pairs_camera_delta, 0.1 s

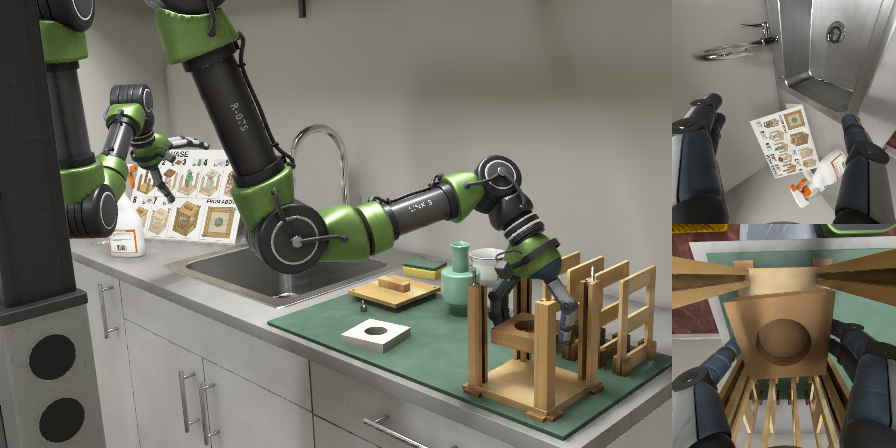R 310 164 1171, 6 97 23, -72 -12 69, 88, tips 0 -53 145, 12 52 147, -12 52 146. L -360 -128 1784, 53 35 77, -50 87 -5, 126, tips 0 75 145, 12 -74 147, -12 -74 147. Base. Camera 559, -5 -97 -23

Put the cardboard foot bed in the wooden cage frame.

R: position x=+2 y=+45 z=+10 rotation rx=+0.2 ry=+2.5 rz=+0.1 grip=-15 thumb thumb_x=+0 thumb_y=+16 thumb_z=+0 index index_x=+0 index_y=-13 index_z=+0 middle middle_x=+0 middle_y=-14 middle_z=+0 | L: position x=+0 y=+0 z=+0 index index_x=+0 index_y=+0 index_z=+0 middle middle_x=+0 middle_y=+0 middle_z=+0 | base forward=+0 left=+0 turn_left=+0.0
